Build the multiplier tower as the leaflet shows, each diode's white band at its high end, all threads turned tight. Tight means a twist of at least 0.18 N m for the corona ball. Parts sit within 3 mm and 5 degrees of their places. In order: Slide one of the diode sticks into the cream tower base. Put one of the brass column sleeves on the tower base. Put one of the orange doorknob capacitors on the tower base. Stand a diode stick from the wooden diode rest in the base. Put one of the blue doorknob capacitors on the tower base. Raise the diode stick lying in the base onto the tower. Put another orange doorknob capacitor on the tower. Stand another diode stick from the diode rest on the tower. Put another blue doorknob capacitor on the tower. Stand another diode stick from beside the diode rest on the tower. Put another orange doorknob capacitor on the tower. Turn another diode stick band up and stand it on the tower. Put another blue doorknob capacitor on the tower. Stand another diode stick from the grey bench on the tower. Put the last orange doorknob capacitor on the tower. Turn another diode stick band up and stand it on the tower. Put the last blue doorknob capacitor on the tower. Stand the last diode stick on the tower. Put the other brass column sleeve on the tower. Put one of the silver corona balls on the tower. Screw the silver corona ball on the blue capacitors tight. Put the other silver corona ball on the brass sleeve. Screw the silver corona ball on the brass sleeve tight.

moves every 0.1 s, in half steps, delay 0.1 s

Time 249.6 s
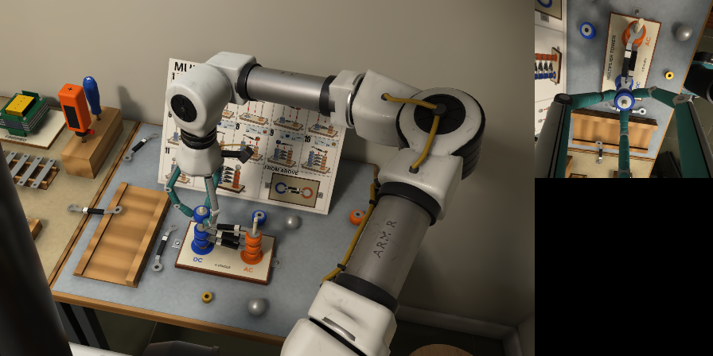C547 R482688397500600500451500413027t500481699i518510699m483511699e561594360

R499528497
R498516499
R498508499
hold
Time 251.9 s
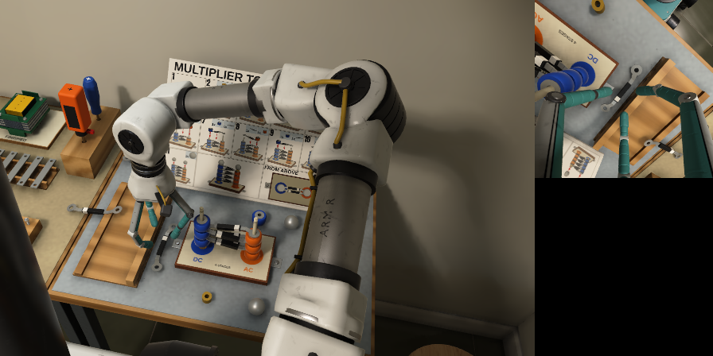C547 R460705395500600500400500508045t500471699i525515699m475515699e537593370

R497518498500514500500
hold
R498500499
hold
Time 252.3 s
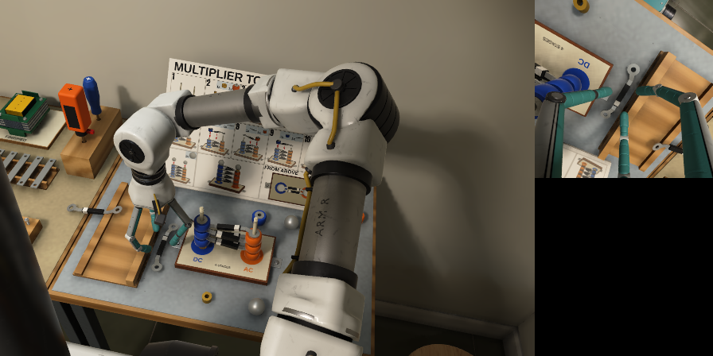C547 R460708395500600500401500517045t500471699i525515699m475515699e535594371

hold
R498504499t500504500i496498500m503498500
R499508497500502500500
R499518497t500504500i496498500
R498522499t500504500i496498500m503498500
R498524499t500504500i496498500
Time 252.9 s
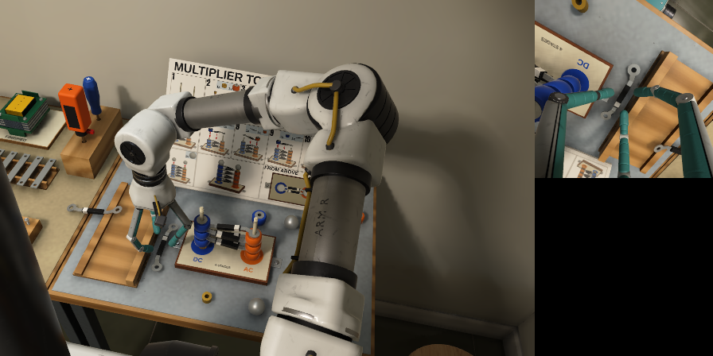C547 R460710395500600500402500518038t500475699i522512699m478513699e535595371

R498522499m503498500
R501520498i499499500m500499500
R502516497t500505499i494496499m506497499
R502510497t500501500i500500501m501500500
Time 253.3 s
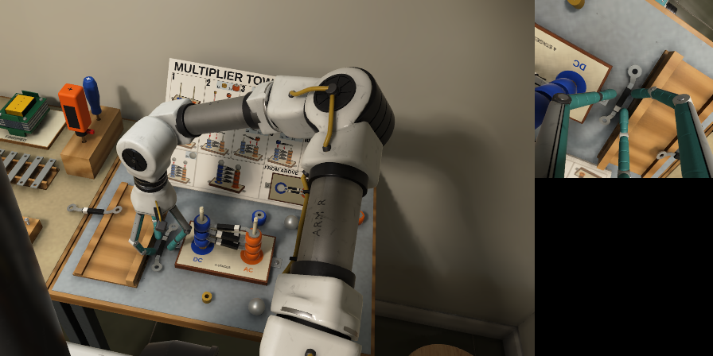C547 R460714395500600500402500518030t500479699i518510699m481511699e534597372

R501506498t500502500i498499500m502499500
Rt500498501i503501501m499500501
Ri502501500
R498498499t500498500
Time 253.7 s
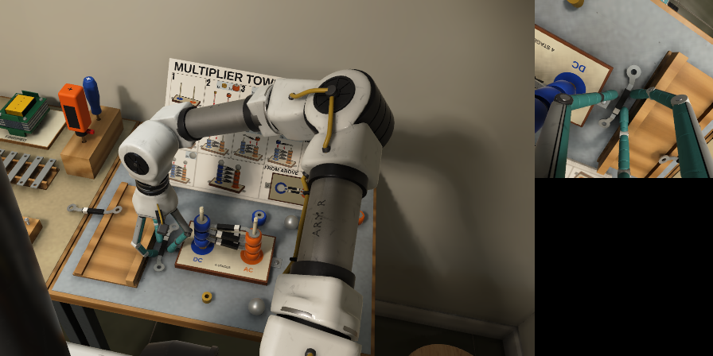C547 R461716395500600500402500518025t500481699i516509699m483510699e535598373

Rt500499500
Rt500503500i497499500m502499500
R498500499t500505500i496498500m504498500
R499502497t500505500i496498500m504497500
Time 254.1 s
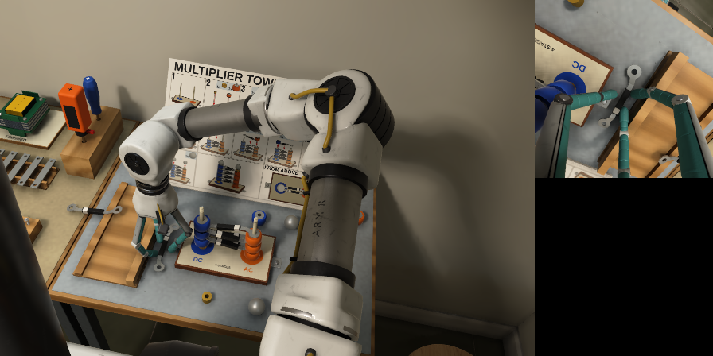C547 R461716395500600500402500518024t500482700i516509699m484510699e535598373

Rt500505500i496497500m504497500
R499502497t500505500i496498500m504497500
Rt500505500i496497500m504498500
Rt500500499i500499500m505497500
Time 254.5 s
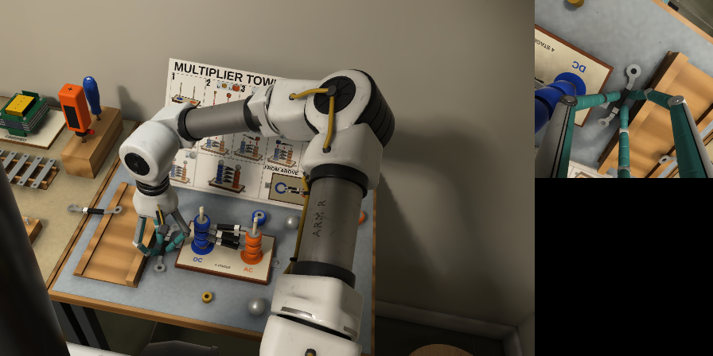C547 R461716395500600500402500518015t500487700i512507700m487508700e535598373

Rt500499500
Rm505496500
R499500497t500503499i496498499m503498499
R499490497t500509497i489494496m509494496
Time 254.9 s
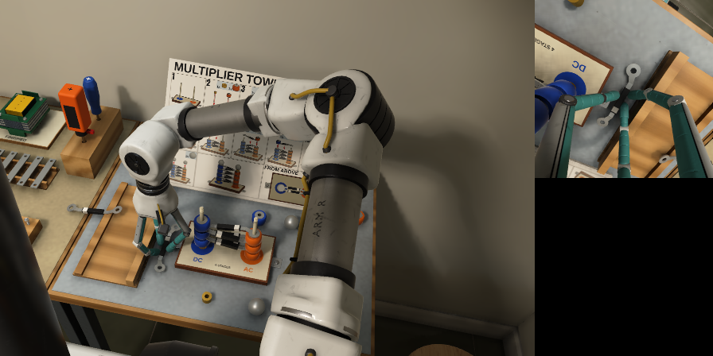C547 R461715395500600500402500518014t500485700i512507700m490506700e535598372

R499470497500496500500t500515494i482490492m516490492
R498434499502484501500t500517494i483489492m518487491
R499402497503466502500t500517494i489489494m514488493
R505378496504442505500t500517494i489488495m514487493
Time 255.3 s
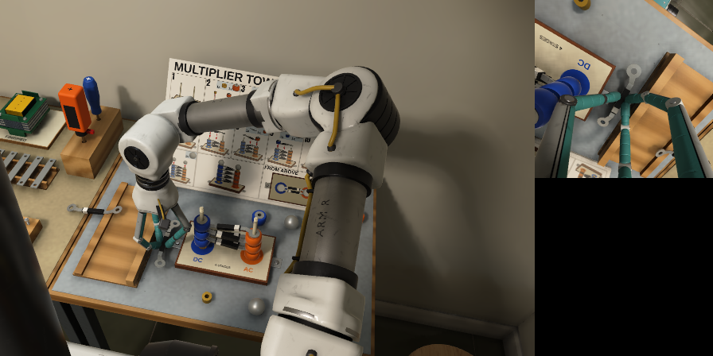C547 R461710395500600500401500513005t500488699i505505697m495505698e536596371

R512368496505422506500m513487493
R531370494505406506500t500516494i489488494m512486493
R549380492508398506500e592478451
R572398491511394505500
